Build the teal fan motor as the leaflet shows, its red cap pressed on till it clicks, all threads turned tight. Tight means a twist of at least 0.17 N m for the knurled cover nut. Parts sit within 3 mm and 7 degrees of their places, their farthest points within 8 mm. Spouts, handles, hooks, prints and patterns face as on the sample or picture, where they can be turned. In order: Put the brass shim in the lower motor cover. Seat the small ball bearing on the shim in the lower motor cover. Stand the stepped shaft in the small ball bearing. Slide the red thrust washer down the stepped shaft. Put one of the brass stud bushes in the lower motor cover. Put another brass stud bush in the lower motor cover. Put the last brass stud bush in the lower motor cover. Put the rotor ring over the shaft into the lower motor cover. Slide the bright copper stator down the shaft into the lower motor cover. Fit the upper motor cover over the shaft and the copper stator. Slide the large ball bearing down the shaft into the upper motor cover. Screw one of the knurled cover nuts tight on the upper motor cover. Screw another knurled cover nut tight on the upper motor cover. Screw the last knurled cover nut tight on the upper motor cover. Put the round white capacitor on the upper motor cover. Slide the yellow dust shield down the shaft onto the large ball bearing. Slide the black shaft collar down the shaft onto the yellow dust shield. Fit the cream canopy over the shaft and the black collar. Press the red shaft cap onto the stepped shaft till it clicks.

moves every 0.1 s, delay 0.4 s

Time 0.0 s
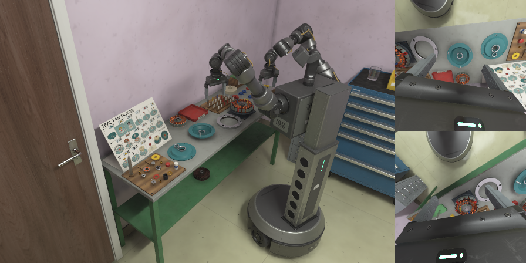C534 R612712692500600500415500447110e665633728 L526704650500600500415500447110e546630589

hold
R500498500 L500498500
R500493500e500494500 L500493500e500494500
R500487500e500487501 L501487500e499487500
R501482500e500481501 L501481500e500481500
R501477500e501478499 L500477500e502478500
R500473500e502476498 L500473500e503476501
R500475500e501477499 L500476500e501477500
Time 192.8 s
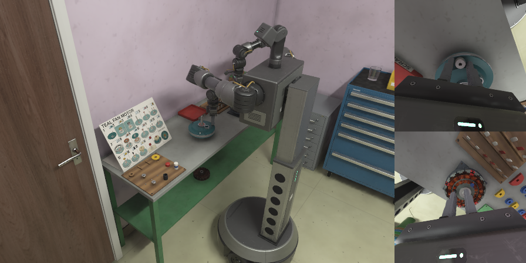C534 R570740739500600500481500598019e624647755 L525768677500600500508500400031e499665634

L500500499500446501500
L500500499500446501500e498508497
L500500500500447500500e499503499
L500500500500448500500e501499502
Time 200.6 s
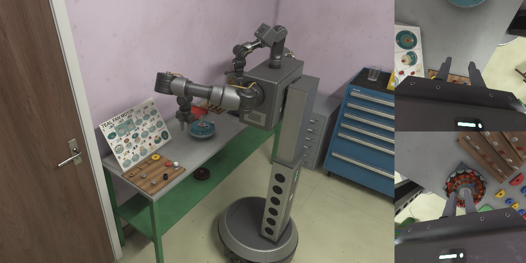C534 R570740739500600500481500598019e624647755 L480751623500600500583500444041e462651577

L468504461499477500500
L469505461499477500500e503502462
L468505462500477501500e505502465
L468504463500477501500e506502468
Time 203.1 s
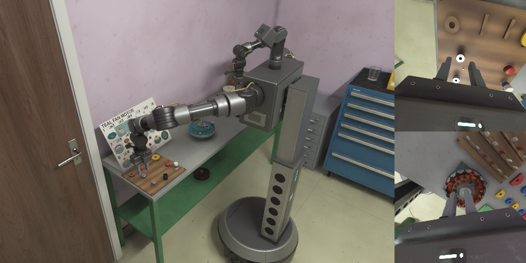C534 R570740739500600500481500598019e624647755 L426772557500600500570500572041e465668524

L501510500500500501500
hold
hold
L500499500500500500476
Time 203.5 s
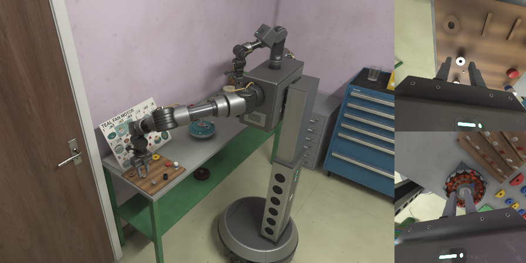C534 R570740739500600500481500598019e624647755 L426776557500600500570500572041e464671526

hold
hold
hold
hold
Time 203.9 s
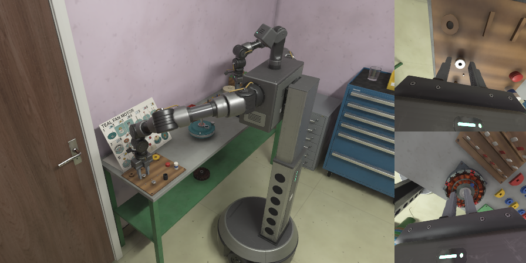C534 R570740739500600500481500598019e624647755 L426779557500600500570500572041e464672526

hold
hold
L500500500500500500492
hold
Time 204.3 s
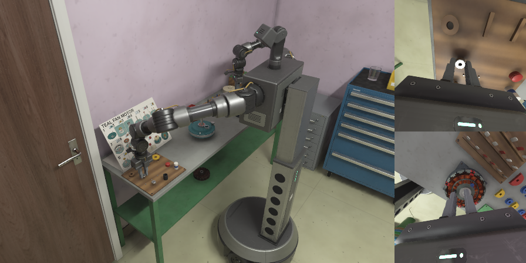C534 R570740739500600500481500598019e624647755 L426779557500600500570500572023e464672527

hold
L500492500
L501483501
L504473507500497500500
L508469515500493500500e501481497
L513476524500484500500
L517486532500475500500
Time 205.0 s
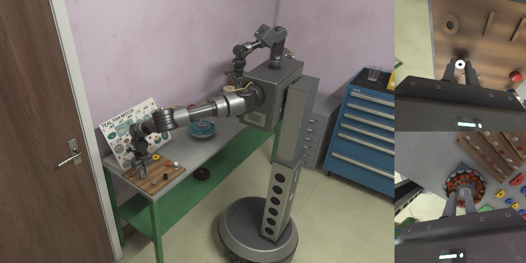C534 R570740739500600500481500598019e624647755 L426778557500600500570500572023e464671526

L520494538500471500500
L522497542500470499500
L523499543500469499500
L523498544500469500500
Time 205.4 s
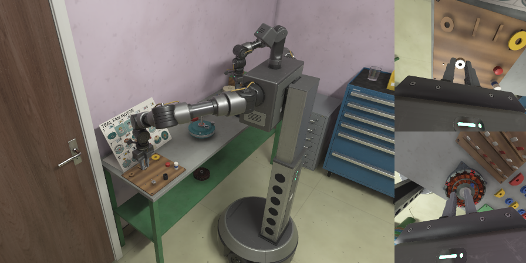C534 R571740739500600500481500598019e624647755 L430766565499600500556501583023e464665526

L523498544500469500500
L523498543500469500500e495504531
L523498544500469500500e496504533
L523498544500469500500e497505535
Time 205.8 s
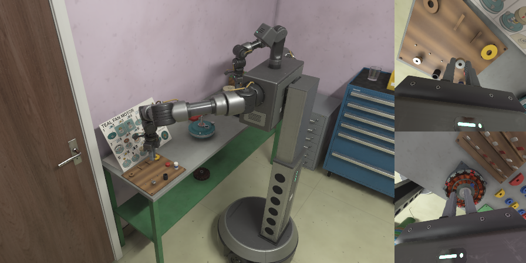C534 R570740739500600500481500598019e624647755 L438765580500600500520500598023e462667533

L523499543500469500500e499506535
L523498543500469500500e500504538
L523498543501469500500e501498540
L524498544500469500500e503499543
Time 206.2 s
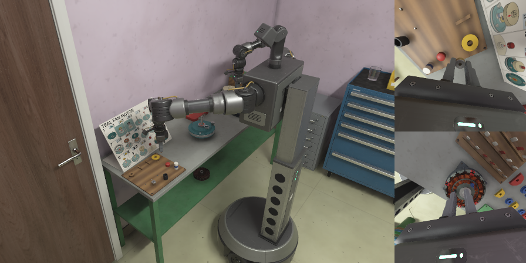C534 R570740739500600500481500598019e624647755 L448764599500600500474500597023e460669546

L523497545500468500500e506497543
L523498543500468500500e508496543
L523498543500469500500e510499544
L523499543500469500500e513497544
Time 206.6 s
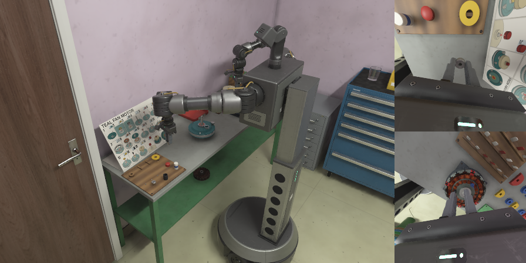C534 R570740739500600500481500598019e624647755 L457764618500600500434500575023e459671563

L523497544501469500500e515498544
L523497544501469500500e517501542
L524500542500469500500e520500542
L523498543500469500500e523493545
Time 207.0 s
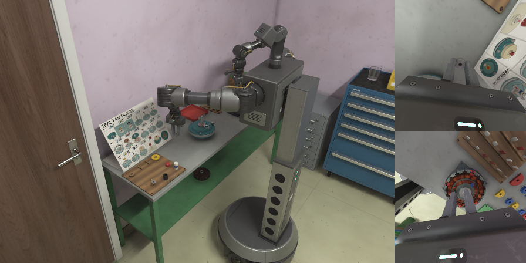C534 R570740739500600500481500598019e624647755 L469763639500600499405500532023e464669587

L522497544500469501500e527495543
L523498543500470501500e529504540
L523498541501471500500e529503538
L520499537501473500500e529501534
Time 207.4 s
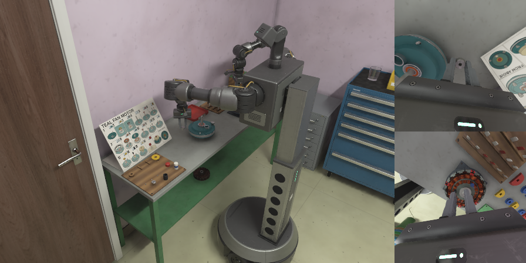C534 R570740739500600500481500598019e624647755 L477762656500600500400500492023e470669601

L514498528500479500500e525502526
L510499518500487500500e518502516
L505499508501494500500
hold
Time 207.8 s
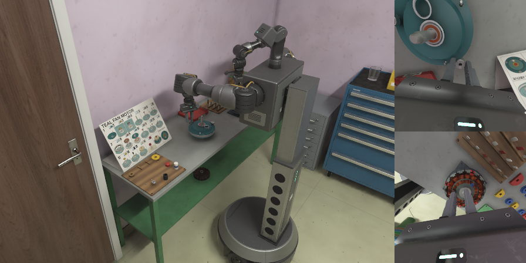C534 R570740739500600500481500598019e624647755 L487762674500600500414500450023e482669619

L499500499500500500500
hold
hold
L500506500
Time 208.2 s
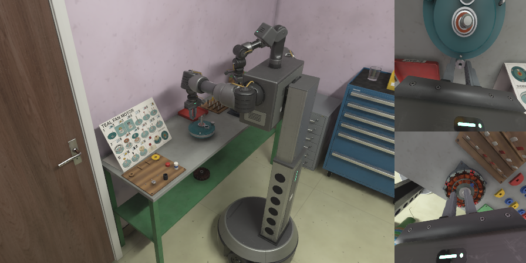C534 R571740739500600500481500598019e624647755 L492761683500600500427500432023e490669627

L500512500
L499515500
L499513500
L500508500
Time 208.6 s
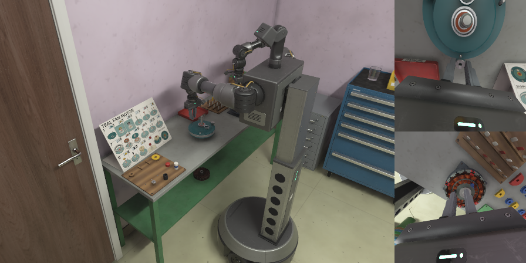C534 R570740739500600500481500598019e624647755 L491761683500600500427500432023e490669627

hold
hold
L500501501500522500500
L500501501500546500500
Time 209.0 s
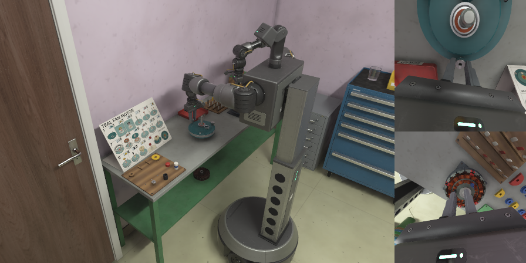C534 R570740739500600500481500598019e624647755 L491766683500600500427500432023e492673628

L500501501501556500500
L500501501500557500500e503486504
L500501501500556500500
L500501501500556500500e502494501
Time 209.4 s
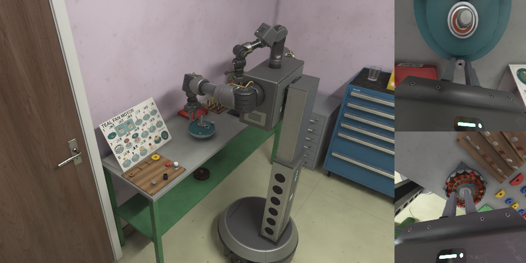C534 R570740739500600500481500598019e624647755 L491767683500600499419500441023e492673628

L500501501500557500500e501499499
L500501501500556500500e501499500
L500501501500556500500e501500499
L501501501500556500500e500501501
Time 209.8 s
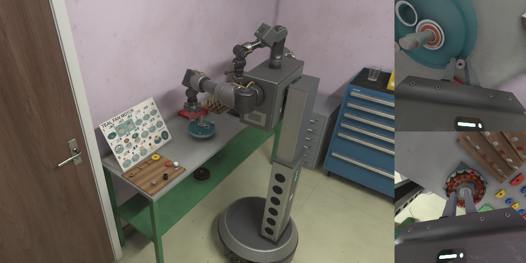C534 R570740739500600500481500598019e624647755 L491767683500600500402500519023e493668629

L501501501500556500500e500501500
L501501501500556499500e500501501
L501501500500556499500e499501499
L501501500500556500500e499501500
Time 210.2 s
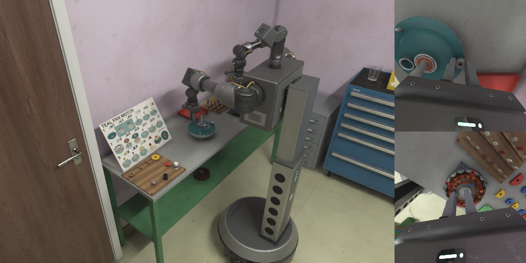C534 R570740739500600500481500598019e624647755 L491767683500600500449500586023e493667629

L500501500500556500500e500500500
L501501500500556499500e500500500
L501501500500556499500e500501501
L501501500500556500500e499502500
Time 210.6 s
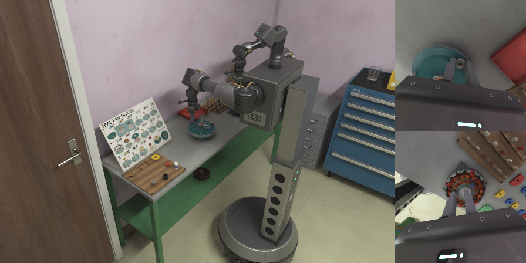C534 R570740739500600500481500598019e624647755 L491767683500600500529500596023e493667629

L500501500500556500500e500500500
Re501503500 L500501500500556500500e500499501
L500501500500556500500e500500501
L500501500499556500500e501503500
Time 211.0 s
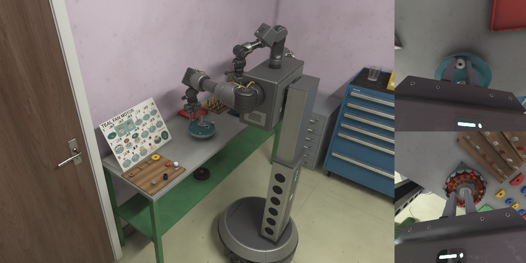C534 R571740739500600500481500598019e624647755 L491767683500600500590500543023e493667629

L500501500499556500500e501502502
L500501500500556499500e499502499
L500501500500556499500
L500501500500552500500e502494502
